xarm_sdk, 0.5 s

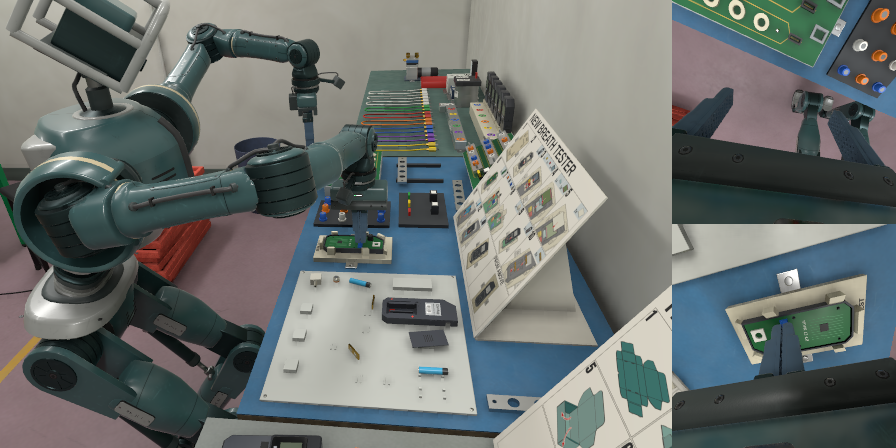R 482 0 42, 1 0 -100, -98 19 -1, 0. L 387 343 146, 0 0 -100, 0 -100 0, 110. Base. Camera 403 -881 567, 3 87 -49, 100 -6 -5
right.set_servo_cartesian([482.1, 0.3, 41.8, -179.6, 0.0, -100.7])
right.set_gripper_position(1)
left.set_servo_cartesian([386.9, 342.7, 146.2, 180.0, -0.1, 0.1])
left.set_gripper_position(850)
base.move(0.0, 0.0, 0.0)

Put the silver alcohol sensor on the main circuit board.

right.set_servo_cartesian([479.4, -8.0, 53.8, -180.1, 0.3, -100.7])
right.set_gripper_position(39)
left.set_servo_cartesian([387.6, 342.6, 145.8, 180.0, 0.0, 0.1])
base.move(0.2, 0.1, 0.0)
